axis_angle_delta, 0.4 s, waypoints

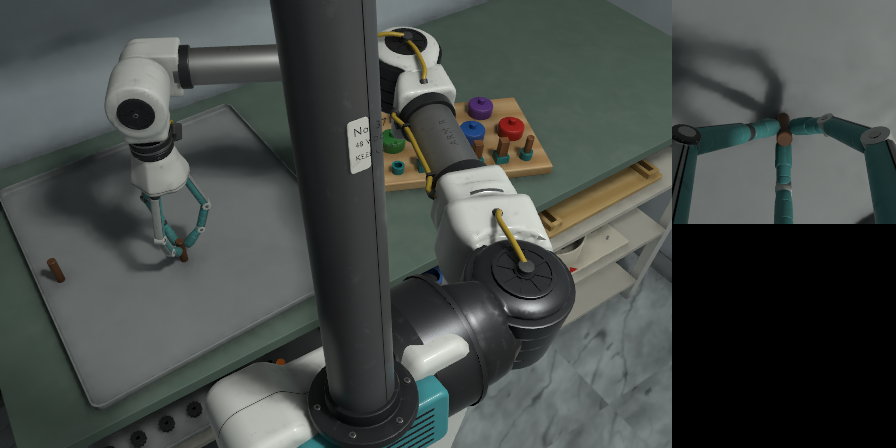R 551 25 47, 0 0 -100, -92 -40 0, 10, tips 0 -11 199, 10 6 200, -11 6 199. Base. Camera -164 134 836, 59 -33 -74, -49 -87 0

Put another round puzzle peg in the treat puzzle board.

position: -0.3 -3.2 5.4; rotation: -0.22 -0.36 0.91 1.1; gripper: 0.0; thumb: 0.0 0.5 -0.2; index: -0.7 -0.5 -0.3; middle: 0.6 -0.3 -0.2
base: 0.0 0.0 0.0
